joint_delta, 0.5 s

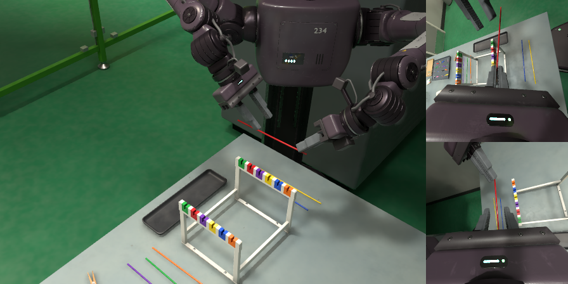R joints -13 133 25 113 -21 43 -50, 501 -147 263, 27 60 -75, 71 -65 -27, 32. L joints 120 20 -114 71 -37 61 -152, 565 -49 235, -18 -69 -71, -59 65 -48, 3. Torso joints 588. Camera 1443 -227 991, -76 -3 -65, -4 100 0

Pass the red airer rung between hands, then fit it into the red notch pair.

R434511511528537423507500 L500500500501500500500497
